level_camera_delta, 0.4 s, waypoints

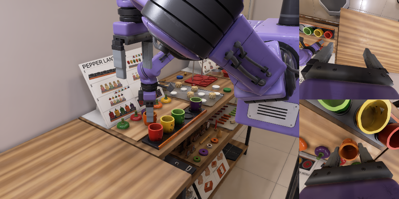R -8 488 896, 0 100 0, 1 0 -100, 55. L -43 188 611, 0 100 0, -62 0 -78, 94. Base. Camera 1341, -1 42 91, 100 2 0

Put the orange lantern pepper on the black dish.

R510435504500517500497 L500500500 B500500500
